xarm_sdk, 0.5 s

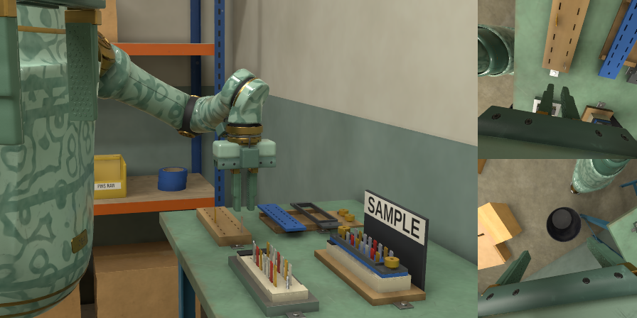R 341 -482 337, 0 0 -100, 0 100 0, 110. L 382 236 88, 0 -1 -100, 92 40 0, 16. Base. Camera 528 -878 384, -14 97 -18, 99 14 1
right.set_servo_cartesian([340.6, -482.4, 337.0, 179.9, 0.0, 180.0])
right.set_gripper_position(850)
left.set_servo_cartesian([381.6, 235.7, 87.8, -179.8, 0.5, 113.4])
left.set_gripper_position(121)
base.move(0.0, 0.0, 0.0)

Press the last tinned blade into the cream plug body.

right.set_servo_cartesian([340.7, -482.3, 336.9, 180.0, 0.0, 180.0])
left.set_servo_cartesian([373.1, 275.1, 54.7, -180.0, 0.0, 113.4])
